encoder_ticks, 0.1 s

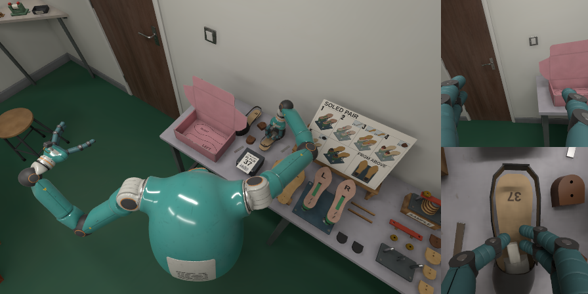R joints 72 66 -53 69 -86 91 142, 534 -375 54, -13 17 -98, 59 81 6, 11, tips 0 -14 146, 12 14 147, -12 14 147. L joints -6 47 88 115 -62 80 -129, 271 535 396, 93 -37 -7, -38 -90 -22, 126, tips 0 75 145, 12 -74 147, -12 -74 147. Torso joints 449. Base. Camera -302 -128 1213, 54 4 -84, 5 -100 -2
2868,2804,1449,2832,1070,3087,3666,11,0,-14,146,12,14,147,-12,14,147,1976,2582,3055,3352,1340,2963,579,126,0,75,145,12,-74,147,-12,-74,147,449,0,0,2048

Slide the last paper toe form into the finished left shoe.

2856,2814,1453,2856,1074,3078,3688,1,0,-8,146,12,9,147,-12,8,147,1976,2582,3055,3351,1340,2963,579,126,0,75,145,12,-74,147,-12,-74,147,449,0,0,2048
